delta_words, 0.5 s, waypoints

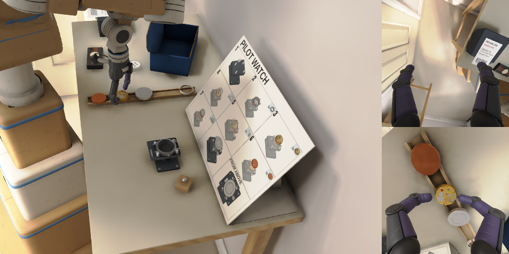R -158 815 927, 0 100 0, 26 0 97, 48, tips 0 -33 130, 0 32 130. L -356 610 1494, 0 100 0, 59 0 -80, 126, tips 0 75 146, 0 -74 147. Base. Camera 1693, 6 71 70, 100 -8 0

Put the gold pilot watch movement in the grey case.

R away 1 tipaway 0 close 11t500507500i500493501 L right 0 tipaway 0 B500500500
